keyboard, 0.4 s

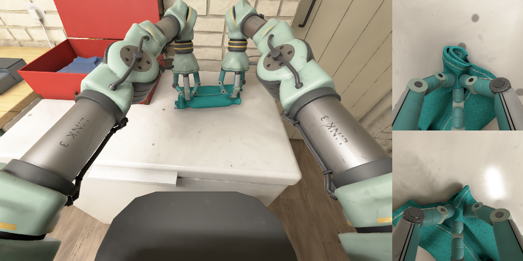R 131 378 512, 0 96 -28, -83 -16 -54, 9, tips 0 -12 143, 11 8 143, -10 5 142. L -30 376 495, 5 96 -27, -90 16 41, 6, tips 0 11 143, 10 -6 143, -11 -5 143. Base. Head 0 48. Camera 401, 0 75 66, 100 0 0

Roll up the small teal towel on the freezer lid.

R> a1 r12 s9 i5 j1 x3 L> a1 r11 s8 i4 z5 middle 1 0 0
